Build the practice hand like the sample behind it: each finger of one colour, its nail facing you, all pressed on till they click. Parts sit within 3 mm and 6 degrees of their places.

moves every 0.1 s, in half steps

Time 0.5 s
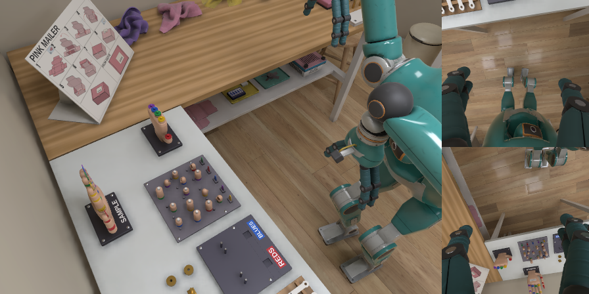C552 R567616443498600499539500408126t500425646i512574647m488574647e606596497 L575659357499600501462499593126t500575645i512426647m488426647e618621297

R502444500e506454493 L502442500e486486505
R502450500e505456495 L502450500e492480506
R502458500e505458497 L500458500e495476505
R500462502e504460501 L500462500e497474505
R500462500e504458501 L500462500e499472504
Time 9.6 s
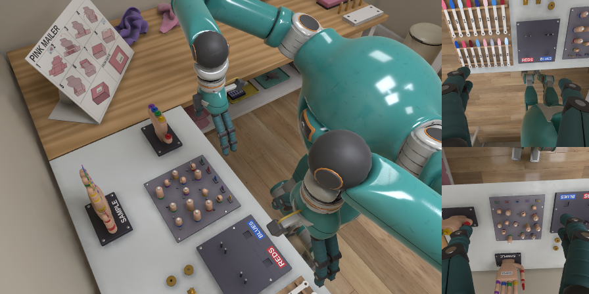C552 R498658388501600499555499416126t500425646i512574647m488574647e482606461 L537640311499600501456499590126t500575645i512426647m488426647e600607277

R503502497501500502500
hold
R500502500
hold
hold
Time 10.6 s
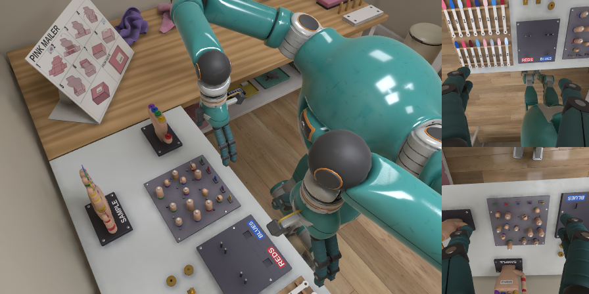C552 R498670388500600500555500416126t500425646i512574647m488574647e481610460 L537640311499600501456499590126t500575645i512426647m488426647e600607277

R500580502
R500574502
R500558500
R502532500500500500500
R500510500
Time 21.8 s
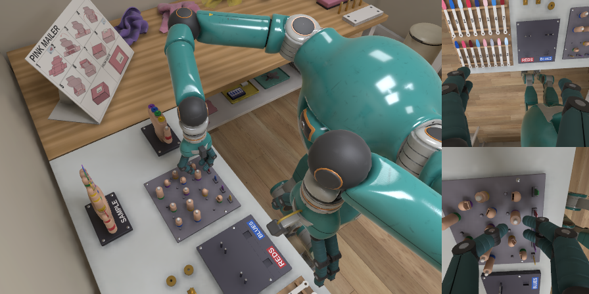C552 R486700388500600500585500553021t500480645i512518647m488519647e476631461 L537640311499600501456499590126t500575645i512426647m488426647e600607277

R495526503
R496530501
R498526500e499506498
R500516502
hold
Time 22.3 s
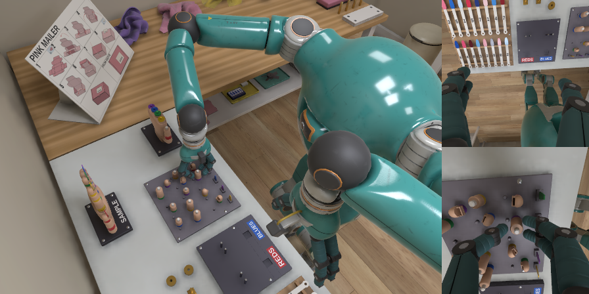C552 R485706388500600500585500553021t500480645i512518647m488519647e476633461 L537640311499600501456499590126t500575645i512426647m488426647e600607277

hold
hold
Rt500504500i500495500m500495500
Rt500505500i500494500
Rt500505500i500494500m500494500
Rt500505500i500494500m500494500
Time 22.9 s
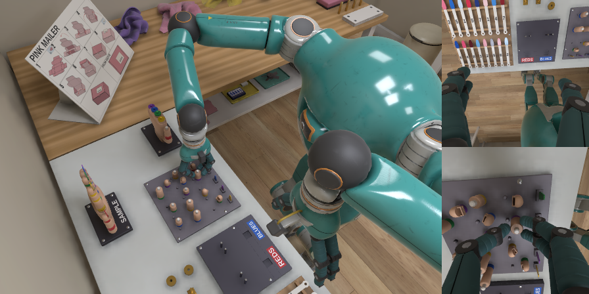C552 R485706388500600500585500553013t500484646i512514647m488515647e476633461 L537640311499600501456499590126t500575645i512426647m488426647e600607277

Rt500501500i500498500m500499500
Rt500515493i500488495m500489495
R500502500t500528484i500478489m500479489
Rt500537475i500470483m500471484
R500498500t500535477
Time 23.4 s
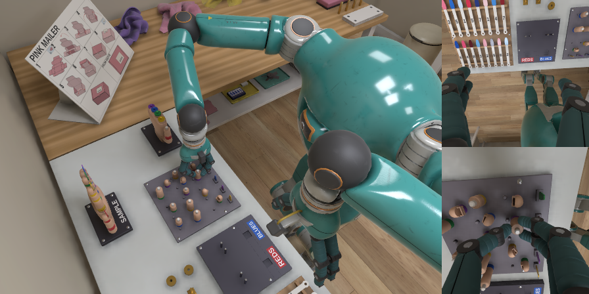C552 R485706388500600500585500553008t500487644i512512647m488512646e476633461 L537640311499600501456499590126t500575645i512426647m488426647e600607277

R500484500
R498468501m500471484
R491452510
R484438521
R470428538500500498500
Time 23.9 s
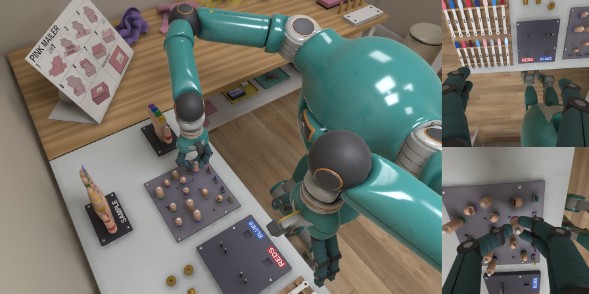C552 R484696391500600500585500553007t500488644i512512647m488512646e477628465 L537640311499600501456499590126t500575645i512426647m488426647e600607277

R458426553
R449428565503500497500
R446434569503500497500
R443440572503500497500
R442446574503500497500e524474553
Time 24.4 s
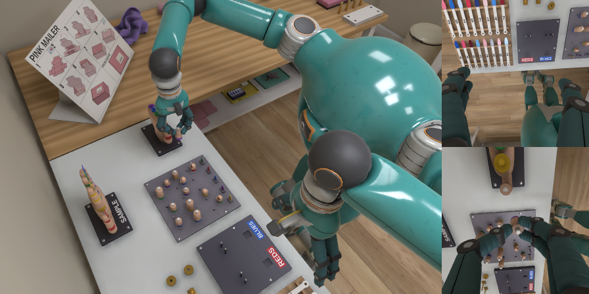C552 R470677408503600501584497554007t500488644i512512647m488512646e482620481 L537640311499600501456499590126t500575645i512426647m488426647e600607277

R440452576503500497500
R439456578
R439468579503500497500
R439478579t500533479i500470483
R446498567
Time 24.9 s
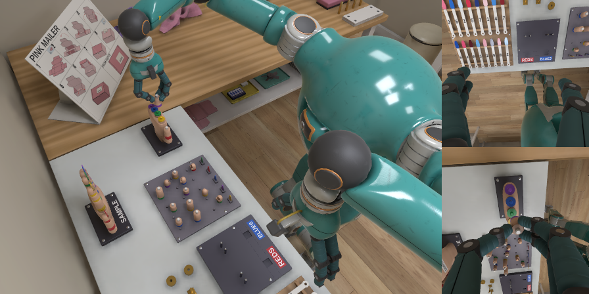C552 R453667430506600503584494554007t500488644i512512646m488512646e487617492 L537640311499600501456499590126t500575645i512426647m488426647e600607277

R460516552
R478526530502500499500
R491528510
R498518500
R500506500500500502500
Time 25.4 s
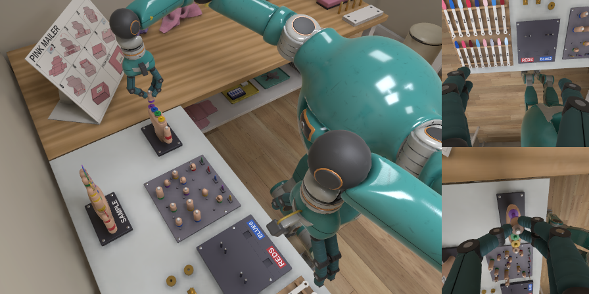C552 R447672437506600504584493554007t500488644i512512646m488512646e488619495 L537640311499600501456499590126t500575645i512426647m488426647e600607277

R500500500
hold
hold
R496504501502500499500
R493508502504500499500
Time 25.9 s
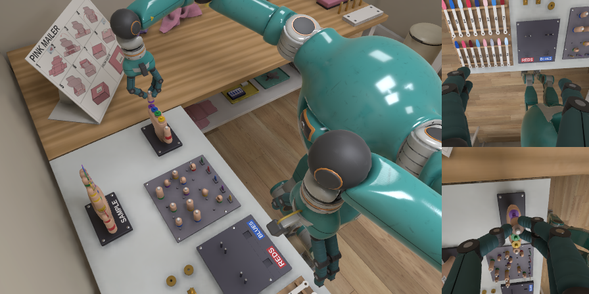C552 R447672437506600504584493554007t500488644i512512646m488512646e488619494 L537640311499600501456499590126t500575645i512426647m488426647e600607277

R495512503504500499500
R498512501504500501500
R498512500
R500510498
R500510500
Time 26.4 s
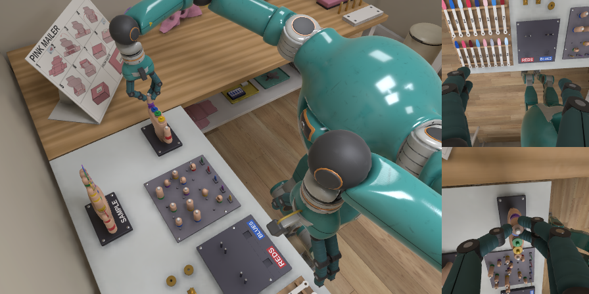C552 R446675438506600507584492553007t500488644i512512646m488512646e487620493 L537640311499600501456499590126t500575645i512426647m488426647e600607277

R500510500
hold
hold
hold
R500510500
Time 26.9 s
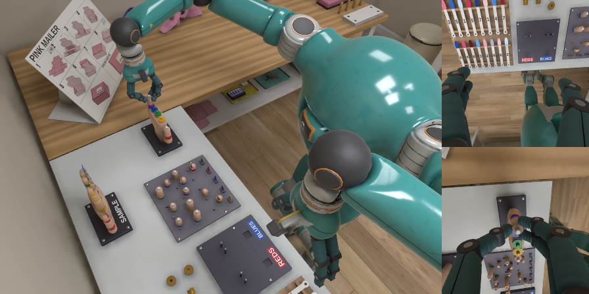C552 R446677437506600507584491553007t500488644i512512646m488512646e487621494 L537640311499600501456499590126t500575645i512426647m488426647e600607277

R500520500
R500524502
R500528502t500532480i500470482
R500530502t500533478i500471484m500472485
R500526502e502500500
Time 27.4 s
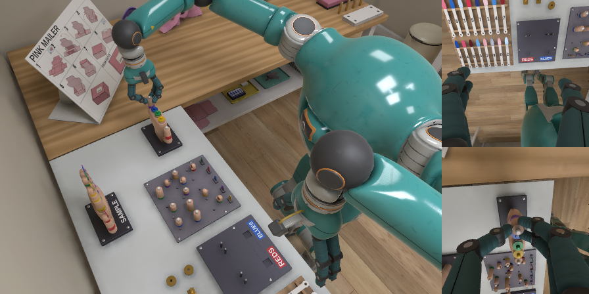C552 R446678437505600506584492553007t500488644i512512646m488512646e487622494 L537640311499600501456499590126t500575645i512426647m488426647e600607277

R500516502
R500506502
R500498502
R500492502
hold
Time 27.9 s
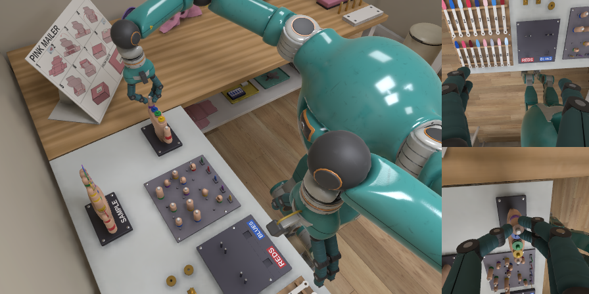C552 R446678437506600507584491553007t500488643i512512646m488513646e487621494 L537640310499600501456499590126t500575645i512426647m488426647e600607277

hold
Rt500526485i500477489m500478489
Rt500509496i500492497m500492497 L500500500
R498480500t500499500i500501500m500501500
R500464498t500498500i500502500m500502500
R507456481t500498499i500503499m500503499
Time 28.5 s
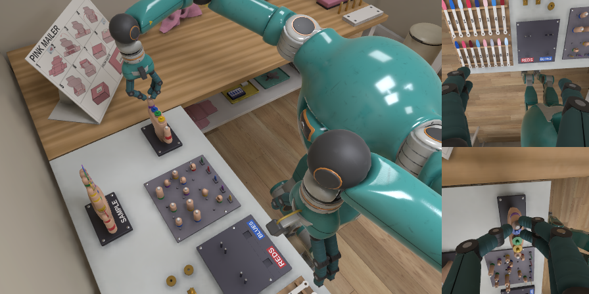C552 R447673437506600506584492553010t500487644i512513647m488514646e487619493 L537640311499600501456499590126t500575645i512426647m488426647e600607277

R520472460t500496501i500506500m500504500
R532490432500500500500t500496501
R540508413498500501500t500496502m500503501
R545518404
R545520404498500501500t500498501i500501500e478502441
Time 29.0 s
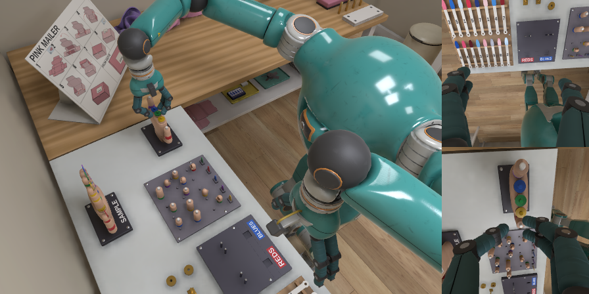C552 R456673416505600505584493553020t500482645i512518647m488519647e483620483 L537640311499600501456499590126t500575645i512426647m488426647e600607277

R545522404497500503500t500498500e481502437
R546526406e482508434
R546530406498500501500e483512428
R544526406495500503500
R544528406
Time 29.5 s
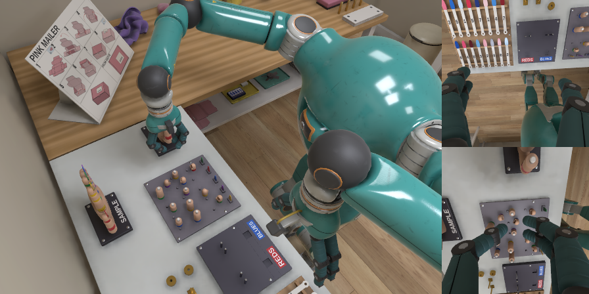C552 R469680390503600503584496553022t500480645i512519647m488519647e478622464 L537640311499600501456499590126t500575645i512426647m488426647e600607277

R544530406498500501500
R544532408497500503500
R544534408495500503500
R541536411
R540538413498500501500
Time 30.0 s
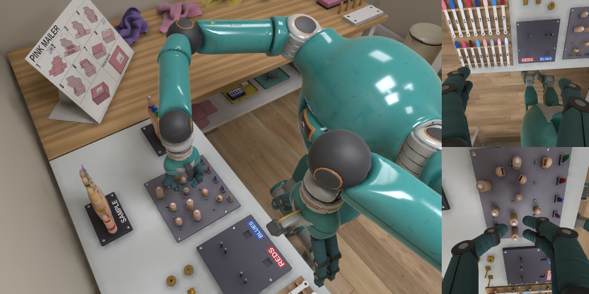C552 R480688367502600501585498553022t500480645i512519647m488519647e478627441 L537640311499600501456499590126t500575645i512426647m488426647e600607277

R535536428
R528532445498500501500
R517530465
R508524484
R503514495
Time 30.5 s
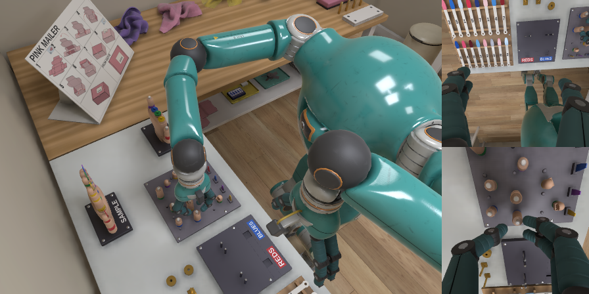C552 R486697354501600500585499553022t500480645i512519647m488519647e481632428 L537640311499600501456499590126t500575645i512426647m488426647e600607277

R500504498
hold
hold
R501516502500500502500
R501530502e500506500
R501532502
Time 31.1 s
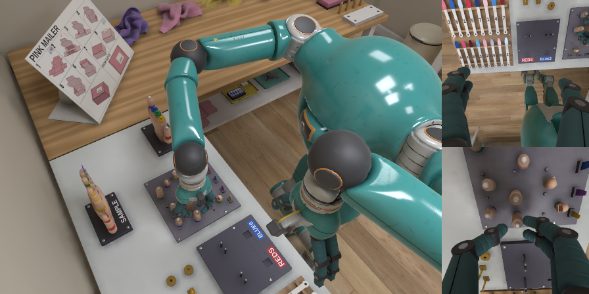C552 R487700354500600500585500553022t500480645i512519647m488519647e481634428 L537640311499600501456499590126t500575645i512426647m488426647e600607277

R500526500
R501518502
hold
hold
Rt500504500i500496500m500496500
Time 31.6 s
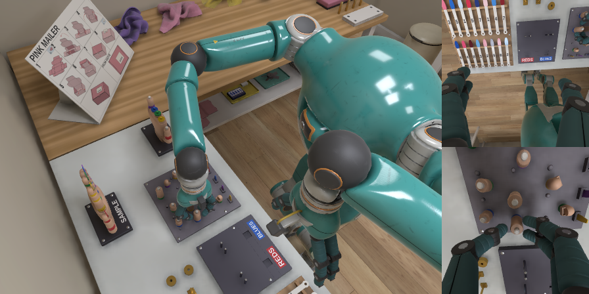C552 R487705354500600500585500553022t500480645i512519647m488519647e481635428 L537640311499600501456499590126t500575645i512426647m488426647e600607277

Ri500495500m500495500
Rt500504500i500495500m500495500
Rt500504500i500495500m500495500
Rt500505500i500495500m500495500
Rt500499500i500499500m500497500
Rt500514494i500489495m500489495
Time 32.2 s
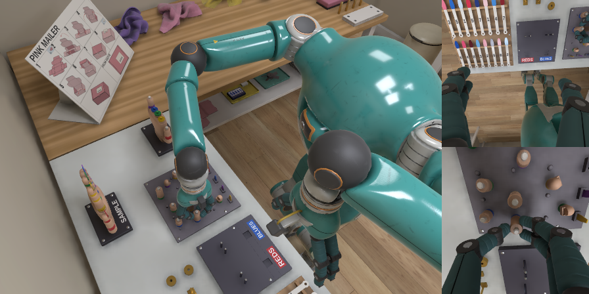C552 R487704354500600500585500553012t500484646i512514647m488513647e481635428 L537640311499600501456499590126t500575645i512426647m488426647e600607277

Rt500527484i500479489m500479489
R498498500t500537476i500471484m500471484
R498486500t500535477
R500468500
R497450505
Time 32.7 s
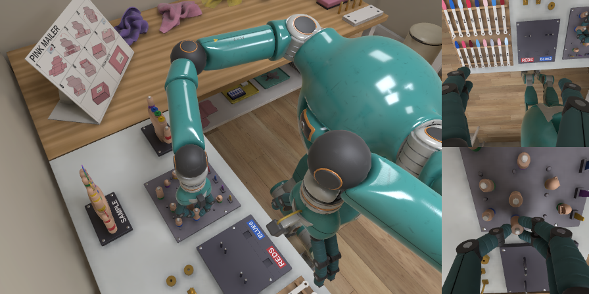C552 R486701354500600499585500553007t500487644i512512646m488511646e481633428 L537640310499600501456499590126t500575645i512426647m488426647e600607277

R494438517
R483430537500504498500
R473428559502506499500
R465436576502506499500
R461446583501506496500
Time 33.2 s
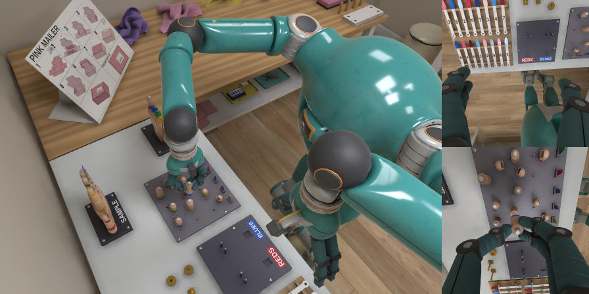C552 R481683366500600500586500550007t500487644i512512646m488511646e479624441 L537640310499600501456499590126t500575645i512426647m488426647e600607277

R460454587501508496500
R459460589503508497500
R457464590503508497500
R456468592501508496500
R456470594500508498500
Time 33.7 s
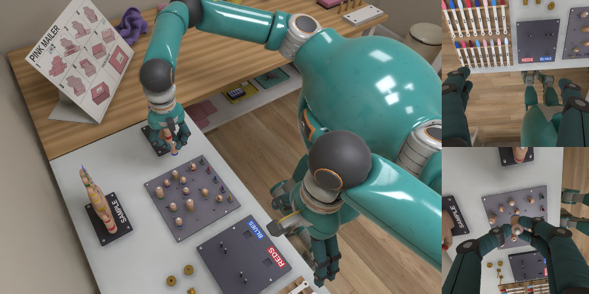C552 R469672391503600501590497544007t500487644i512512646m488511646e478619464 L537640310499600501456499590126t500575645i512426647m488426647e600607277

R455472596502508499500
R456476594503508497500e519488571
R454480594503506497500e522486567
R455484596502506499500
R456488592500506498500
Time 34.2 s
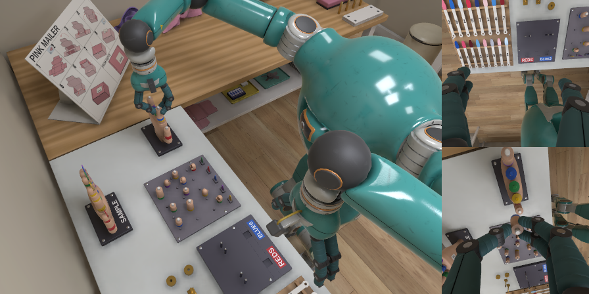C552 R457666417505600502593495538007t500487644i512512646m488511646e484616484 L537640310499600501456499590126t500575645i512426647m488426647e600607277

R462496579500504498500t500533479m500472484
R470502563502504499500
R482510541
R491516520
R496514507
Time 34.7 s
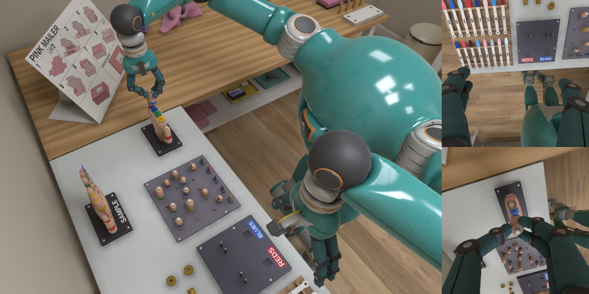C552 R450667432506600502594493535007t500487644i512512646m488511646e487618492 L537640311499600501456499590126t500575645i512426647m488426647e600607277

hold
R500500500
hold
R500500500
R500508500500500502500
R502518500499500504500
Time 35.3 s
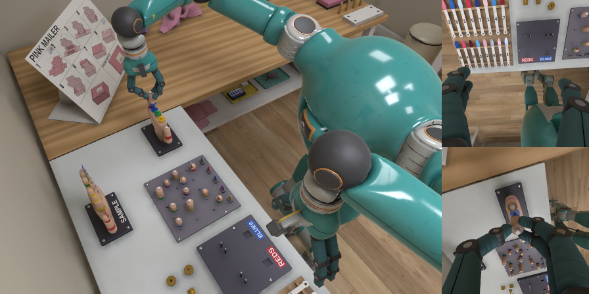C552 R450669432505600502594494535007t500487644i512512646m488511646e487618493 L537640310499600501456499590126t500575645i512426647m488426647e600607277

R502520500
R500516502
R500512500
R500510500
R500510500
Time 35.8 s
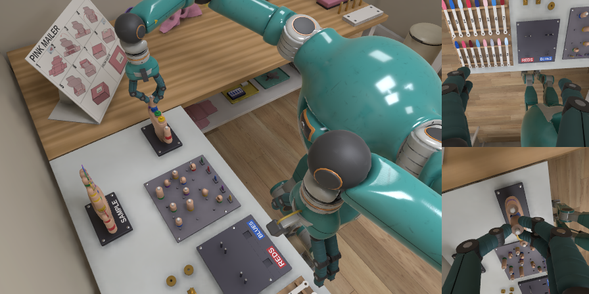C552 R450673432504600502594495535007t500487644i512512646m488511646e487619494 L537640311499600501456499590126t500575645i512426647m488426647e600607277

R500510500
hold
R500502500
hold
hold
R500510500
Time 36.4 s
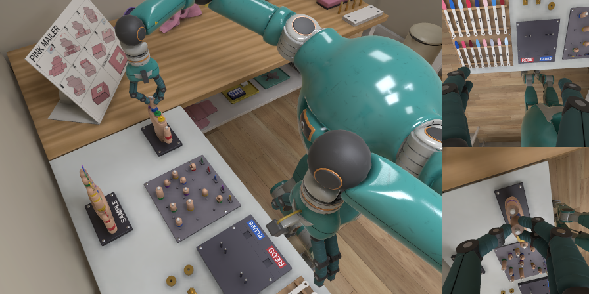C552 R450674432504600502594495535007t500487644i512512646m488511646e487620494 L537640311499600501456499590126t500575645i512426647m488426647e600607277

R500520500
R500524500
R500532500
hold
hold
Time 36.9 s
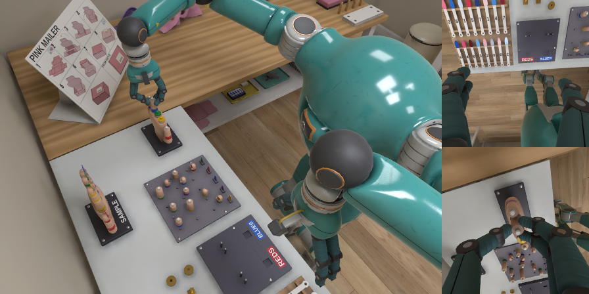C552 R450675432504600501594496535007t500488643i512512646m488511646e487620494 L537640311499600501456499590126t500575645i512426647m488426647e600607277

R500518500
R500508500
R500502500
R500496500
hold
R500496498
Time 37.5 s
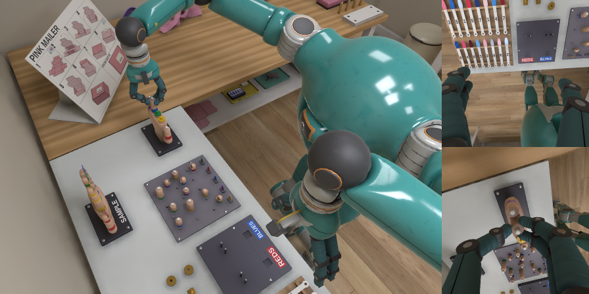C552 R450675433505600502594495535007t500488644i512512646m488511646e487620494 L537640311499600501456499590126t500575645i512426647m488426647e600607277

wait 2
Rt500518491i500485494m500485494
Rt500500499i500499500m500499500
R500484500t500499500i500501500m500501500
R503470497t500498500i500502500m500502500
R515468481500496502500t500498500i500502499m500502499
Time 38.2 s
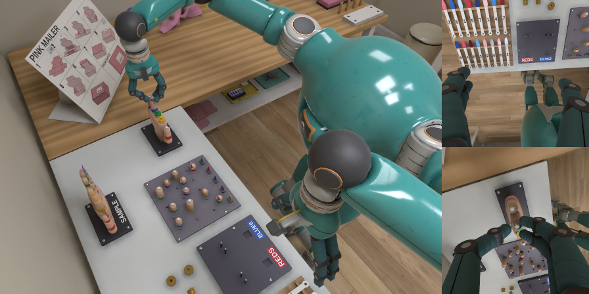C552 R450670432504600502594496535011t500485644i512514646m488513646e487619494 L537640311499600501456499590126t500575645i512426647m488426647e600607277

R532484465500492500500i500504500m500505500e497486487
R546510450498488500500t500497501
R555534437496484501500t500497501i500503500m500504500
R558552434494482500500i500502500m500502500
R558558434494480500500t500498501
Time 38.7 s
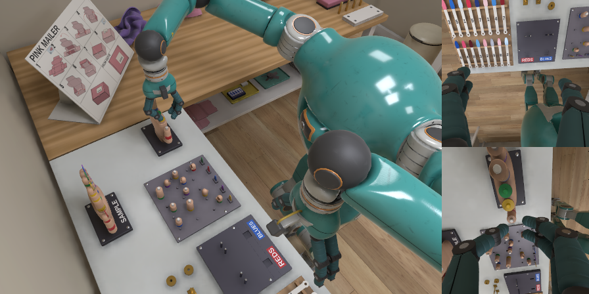C552 R462676418503600499589498546019t500481645i512518646m488518646e485619489 L537640311499600501456499590126t500575645i512426647m488426647e600607277

R557562438494478500500
R554564439494478500500
R550566442494480500500
R547566446494482500500
R540560454496486501500e486526466
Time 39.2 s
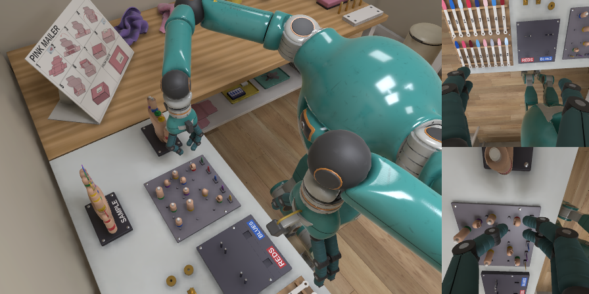C552 R477693401503600495578501563021t500480646i512519646m488518646e480628478 L537640311499600501456499590126t500575645i512426647m488426647e600607277

R531550467498492501500e490516467
R517538482498496500500e494516482
R506528491498498500500
R502516499
R500504500
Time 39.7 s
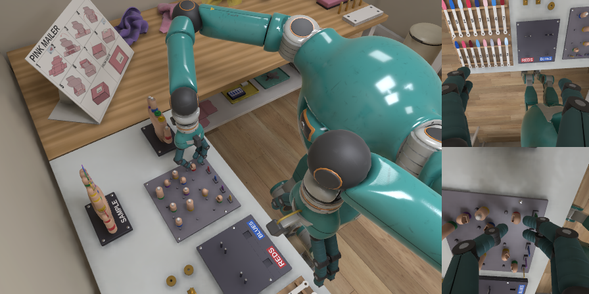C552 R482703396503600493575502566021t500480646i512519646m488518646e478632473 L537640311499600501456499590126t500575645i512426647m488426647e600607277

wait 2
R498508500500498500500
R494518500500496500500t500506498i500497499m500497499
R496524501t500501500i500499500m500499500
R498524500t500507498i500495499m500495499
R500522500t500498501i500500501m500500501
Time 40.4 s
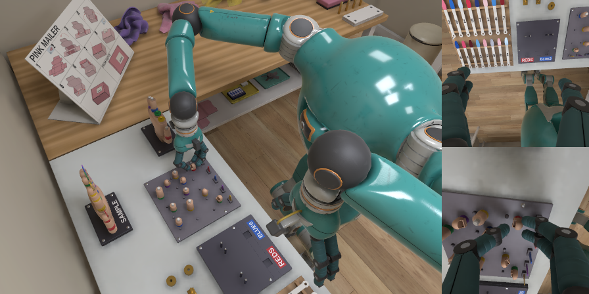C552 R481707396503600493574502567016t500483645i512517646m488516646e478634473 L537640311499600501456499590126t500575645i512426647m488426647e600607277

R502518500m500501501
hold
R500502500
hold
hold
Rt500505500i500495500m500495500
